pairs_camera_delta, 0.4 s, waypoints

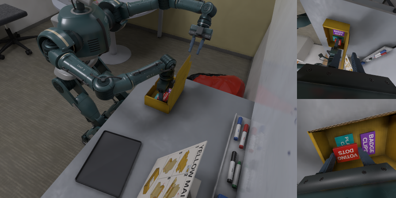R 81 -19 1032, -3 69 72, 45 -64 62, 69. L 237 -249 1018, -31 93 19, 88 36 -32, 32. Base. Camera 1531, 3 -69 -72

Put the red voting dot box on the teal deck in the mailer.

R: position x=-1 y=+14 z=+16 rotation rx=+0.1 ry=+0.3 rz=-0.1 grip=+13 | L: position x=+0 y=+0 z=+0 rotation rx=+0.1 ry=-0.6 rz=-0.5 | base forward=+0 left=+0 turn_left=+0.0
